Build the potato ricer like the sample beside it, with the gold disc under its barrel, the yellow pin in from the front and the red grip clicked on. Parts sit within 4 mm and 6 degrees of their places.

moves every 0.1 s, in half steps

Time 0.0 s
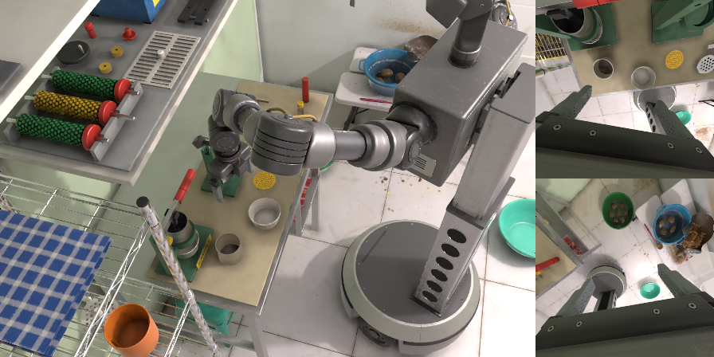C553 R562775649500600500563500577110e620694629 L456776449500600500563500578110e491681403

hold
R496496484500496500500
R491492460500490500500
R485486427500482500500
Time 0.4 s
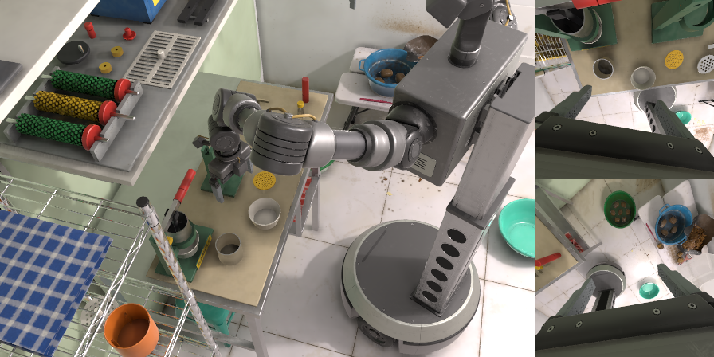C553 R561774643500600500559500580110e620693629 L456776449500600500563500578110e491681403

R478480400500474500500
R473474384500470500500e482470478
R470474376500470500500e473466473
R470476376500468500500e466468470
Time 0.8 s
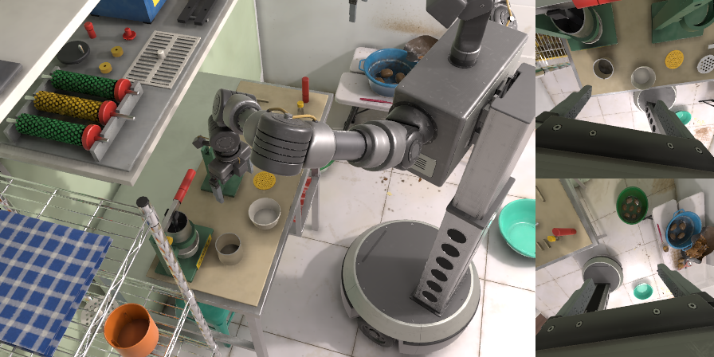C553 R555769619500600501541499591110e616687625 L456776449500600500563500578110e491681403

R472476375497468500500e459470468
R471474373497468500500e453470462
R472474375499468498500e449470456
R471474373500468500500e444470449
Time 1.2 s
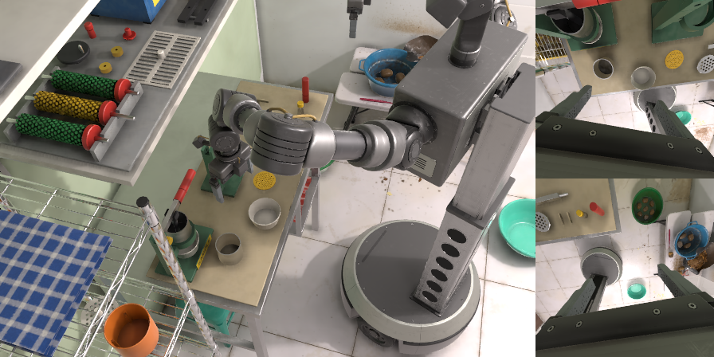C553 R549764593500600501519499598110e607681617 L456776449500600500563500578110e491681404

R471474373498468501500e443470445
R473478387497472500500e447474447
R479482402497476500500
R481484422498480501500
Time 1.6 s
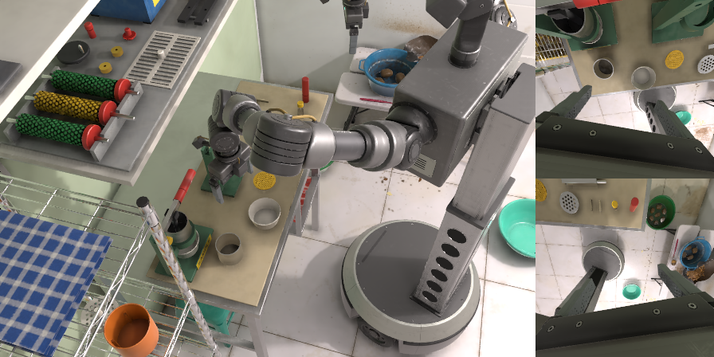C553 R543760570500600500499500600110e595675606 L456776449500600500563500578110e491681403

R486488443500484500500
R493494466
R498498487
hold
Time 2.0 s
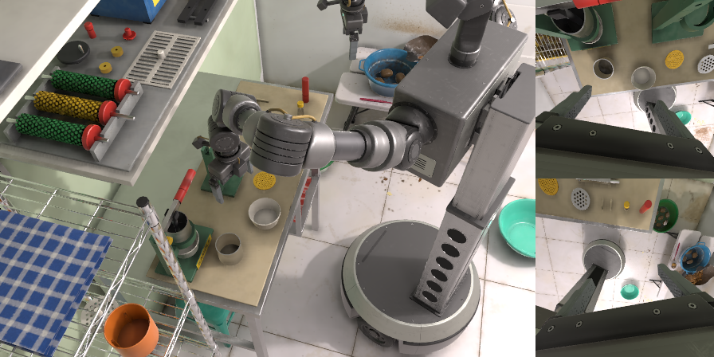C553 R542758564500600501494499600110e591674600 L456776449500600500563500578110e491681403

hold
R501500502498498501500
hold
R500500500500500500500 B499500504
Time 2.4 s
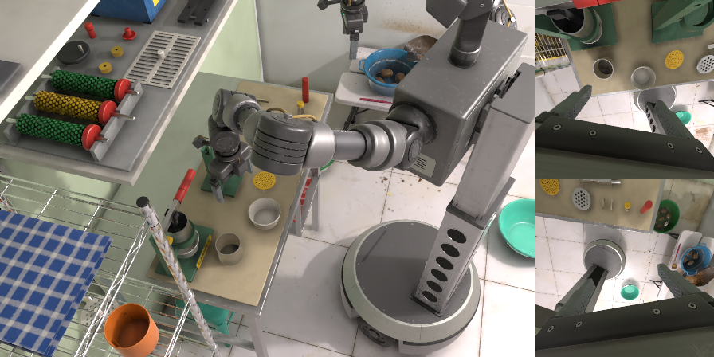C553 R542758564500600500493500600110e592674601 L456776449500600500563500578110e491681403

R500500500 B498500514
B496500529
R499498496 L501500494 B494500543
B491500554
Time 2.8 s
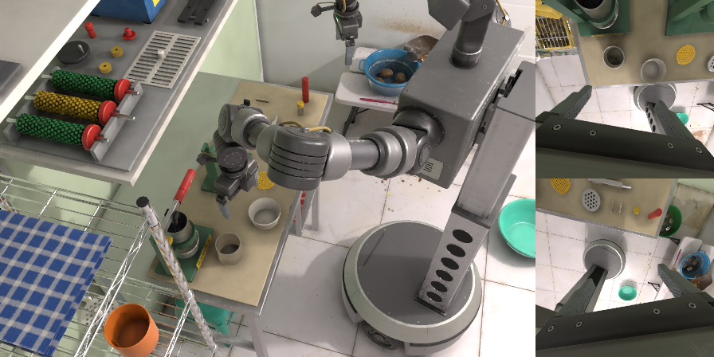C553 R536758556500600500484500599110e584674598 L462776434500600500555500583110e499681394

L503500493 B490499564
B489499570
R502500499 B489499573
B488499574
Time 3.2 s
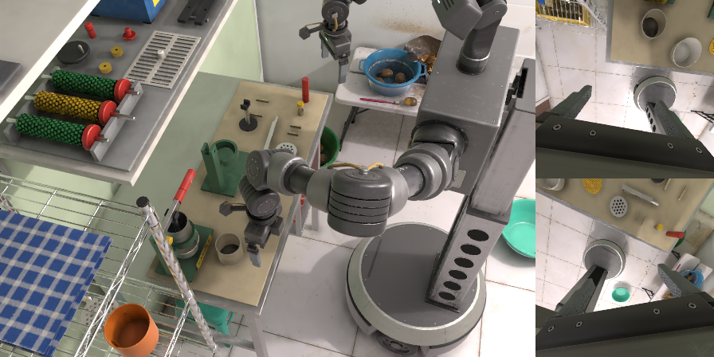C553 R527758536500600500464500593110e565674588 L480776400500600500537500593110e524681370

B488499573
B489499566
B491499559
B493500549
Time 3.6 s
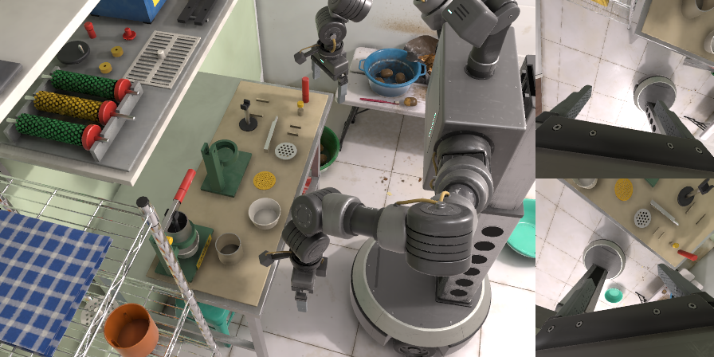C553 R522758516500600500446500584110e549674574 L503776374500600500518500598110e553681352

B494500538
R499500506 B496500523
L498498504 B498500510
L496498505
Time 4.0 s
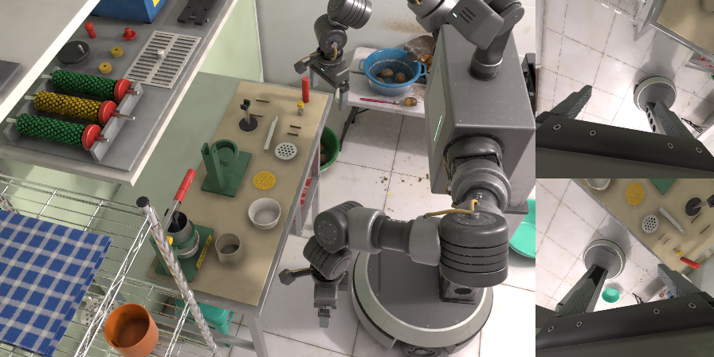C553 R522758510500600500441500581110e544674568 L511776367500600500512500599110e565681347

hold
hold
R500500500
hold
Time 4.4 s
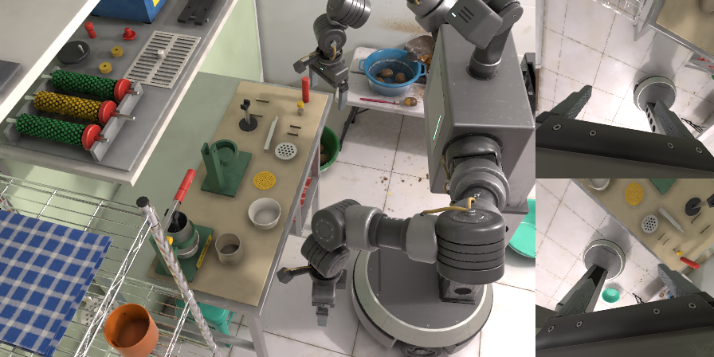C553 R522758510500600500441500581110e544674568 L510776368500600500512500599110e564681347

hold
hold
hold
R487518489493496505500
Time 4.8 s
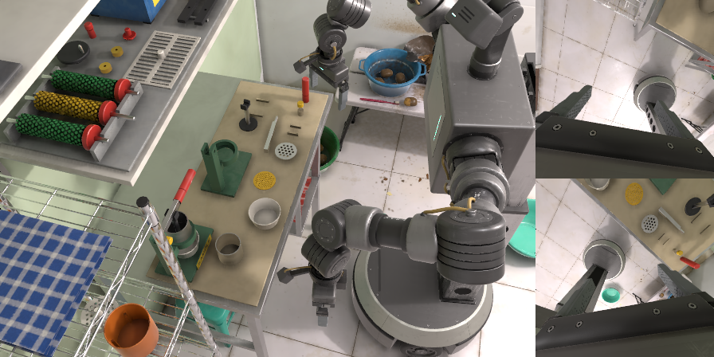C553 R521758510499600500441500581110e544674568 L510776368500600500512500599110e564681347

R473536475487494512500
R454558464478490521500
R443570455471486525500
R437582449468484528500
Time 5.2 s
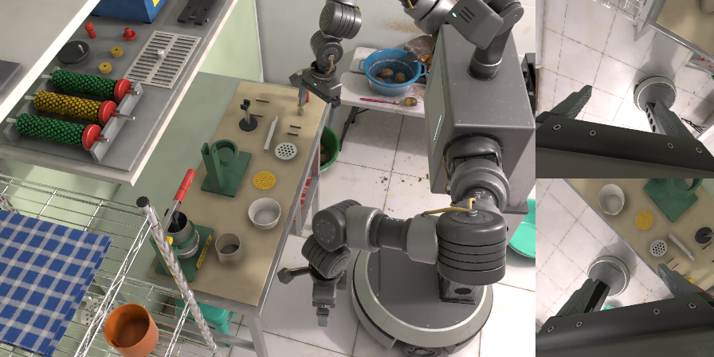C553 R511771502485597483434504575110e537684571 L510776368500600500512500599110e564681347

R434584446467484529500e455590523
R435584443467484529500e458598523
R435584443467484529500e460614526
R436584442467484529500e465626527
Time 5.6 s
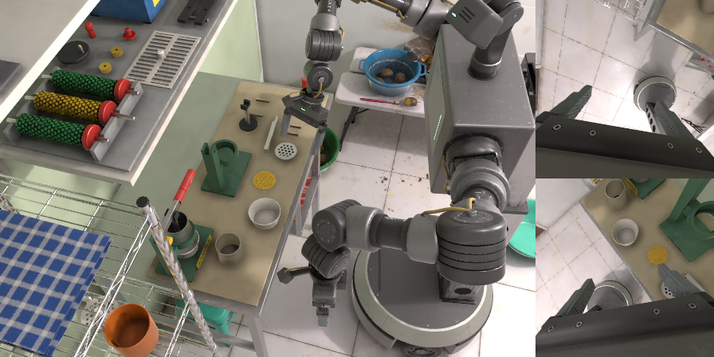C553 R498789490471586459425506566110e528704576 L510776368500600500512500599110e564680347

R435582443467486529500e474636529
R436582442467486529500e482644523
R439582445468486528500e493642517
R440582447471486528500e499640506
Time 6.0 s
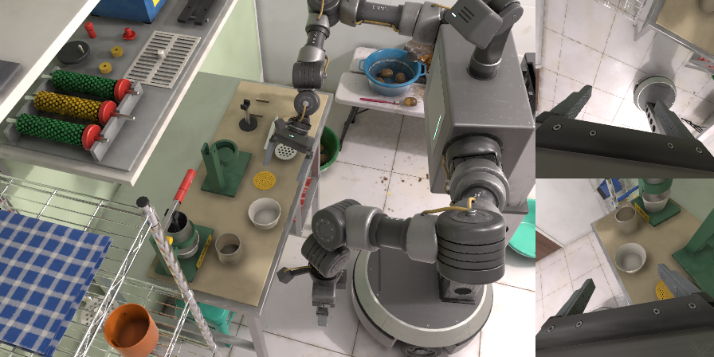C553 R485807478461568438418504556110e524733579 L510776368500600500512500599110e564681347

R444578449473488527500e504628492
R452568453476490522500
R462558461482492516500
R472542468488494511500
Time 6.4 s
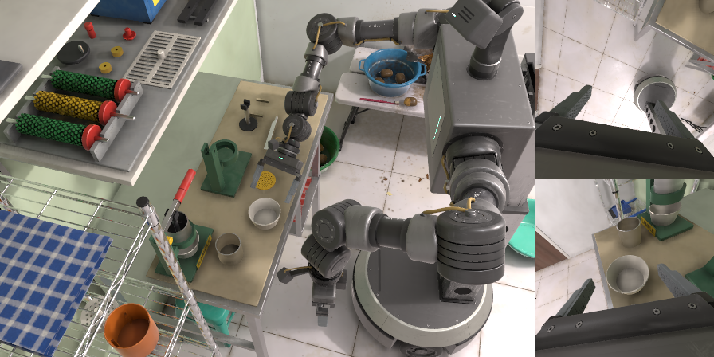C553 R475820469458553426413501550110e524755575 L510776368500600500512500599110e564680347

R484530477493498507500
R491514487
R498504497498500501500
hold
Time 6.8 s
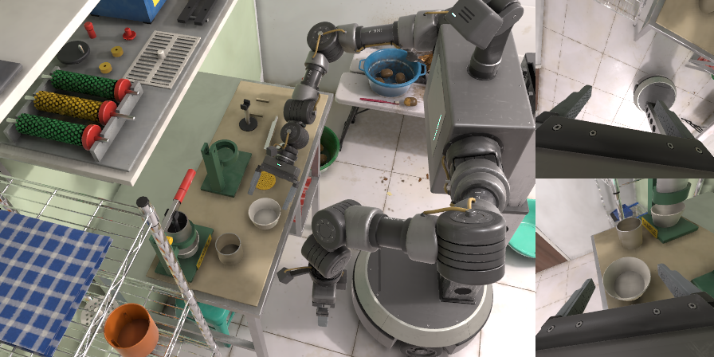C553 R474823467457550425413500550110e525761572 L510776368500600500512500599110e564680347

hold
R496510491
R492520481
R488524477
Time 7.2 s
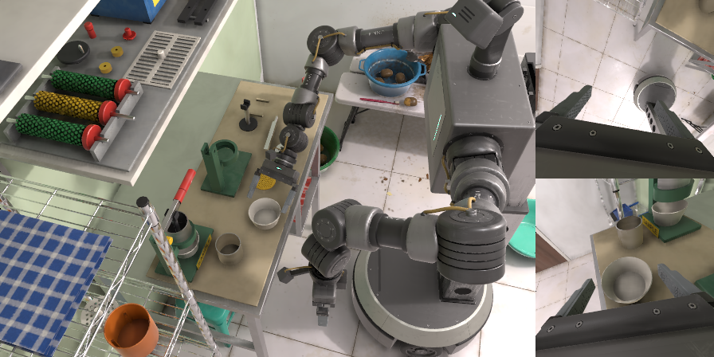C553 R472826465457550425413500550110e525762570 L510776368500600500512500599110e564680347

R488524479
R490524483
R494520485
R497510492
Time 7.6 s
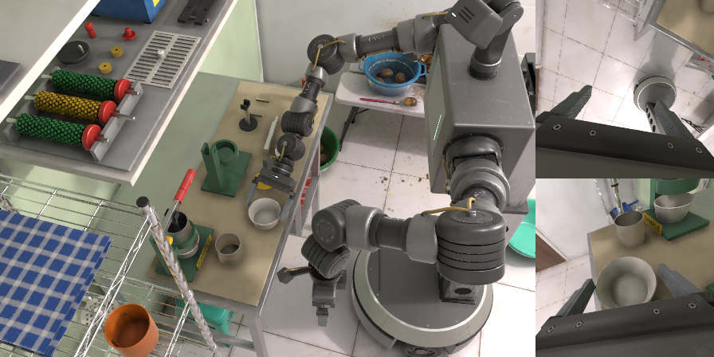C553 R470830461457550425413500549110e525766564 L510776368500600500512500599110e564680347

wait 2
R500500500500500500496
hold
R500500500
hold
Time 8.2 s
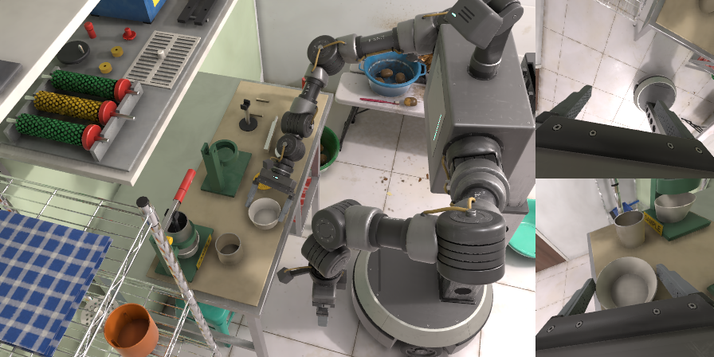C553 R470830461457550425413500549106e525767564 L510776368500600500512500599110e564680347

R500500500500500500496
hold
R501500502500500500496
hold
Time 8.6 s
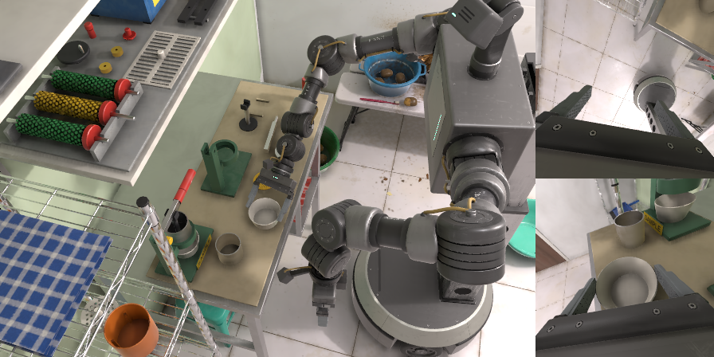C553 R470830461457550425413500549099e525767564 L510776368500600500512500599110e564680347

R500500500500500500496
hold
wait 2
R500474503e493476507
R500444507498502504500e491464519
